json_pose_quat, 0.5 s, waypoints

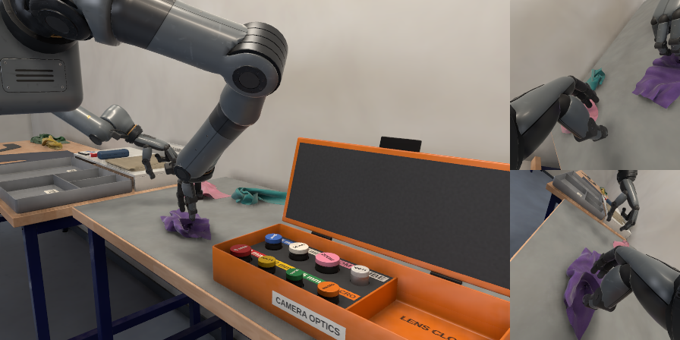R 421 -7 62, 3 8 -100, 33 94 8, 45, tips 17 16 124, 26 78 124, 6 78 125, -13 40 67. L 498 250 114, 16 -9 -98, -82 54 -18, 50, tips 16 -13 124, 27 -80 124, 6 -80 125, -13 -40 67. Camera -159 -885 397, 67 71 -21, 73 -68 0
{"right": {"position": [0.421, -0.007, 0.062], "rotation": [0.010, 0.166, 0.985, 0.040], "gripper": 0.045, "thumb": [0.017, 0.016, 0.124], "index": [0.026, 0.078, 0.124], "middle": [0.006, 0.078, 0.125], "ring": [-0.013, 0.040, 0.067]}, "left": {"position": [0.498, 0.250, 0.114], "rotation": [0.046, -0.474, 0.876, -0.079], "gripper": 0.050, "thumb": [0.016, -0.013, 0.124], "index": [0.027, -0.080, 0.124], "middle": [0.006, -0.080, 0.125], "ring": [-0.013, -0.040, 0.067]}}

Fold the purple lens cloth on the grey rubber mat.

{"right": {"position": [0.429, 0.011, 0.074], "rotation": [0.003, 0.141, 0.990, 0.008], "thumb": [0.017, 0.016, 0.123], "index": [0.026, 0.077, 0.124], "middle": [0.006, 0.078, 0.124]}, "left": {"position": [0.498, 0.251, 0.113], "thumb": [0.017, -0.013, 0.124], "middle": [0.006, -0.079, 0.124], "ring": [-0.013, -0.040, 0.066]}}
